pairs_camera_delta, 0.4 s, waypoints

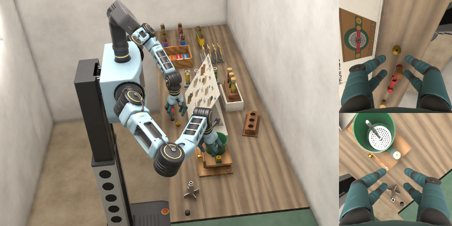R 179 160 1743, 21 68 71, 76 34 -55, 36, tips 18 -26 131, 19 26 131, -19 26 131, -19 -26 131. L 39 2 2161, 8 79 60, -95 25 -20, 39, tips 19 27 131, 19 -28 131, -19 -27 131, -19 27 131. Base. Camera 2175, -8 -80 -60

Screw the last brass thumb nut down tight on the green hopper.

R: position x=+0 y=+0 z=+0 grip=-1 thumb thumb_x=+0 thumb_y=+0 thumb_z=+0 index index_x=+0 index_y=+0 index_z=+0 middle middle_x=+0 middle_y=+0 middle_z=+0 ring ring_x=+0 ring_y=+0 ring_z=+0 | L: position x=+2 y=+44 z=+26 rotation rx=-0.1 ry=-0.6 rz=-0.2 thumb thumb_x=+0 thumb_y=+0 thumb_z=+0 index index_x=+0 index_y=+0 index_z=+0 middle middle_x=+0 middle_y=+0 middle_z=+0 ring ring_x=+0 ring_y=+0 ring_z=+0 | base forward=+0 left=+0 turn_left=+0.0
